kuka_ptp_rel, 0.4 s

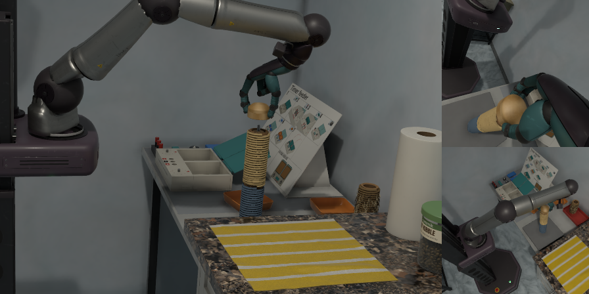R joints 38 48 41 59 -2 108 -132, 530 -106 360, 0 0 -100, -65 76 0, 47, tips 15 16 124, 24 78 125, 6 79 125, -10 43 56, -22 42 51. Torso joints 724. Base. Camera -32 -1716 788, 27 92 -30, 96 -26 8

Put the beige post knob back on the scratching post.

PTP_REL {A1 -3.00, A2 2.14, A3 0.68, A4 -1.50, A5 -5.24, A6 2.69, A7 -7.38}
GRIP(32.8)
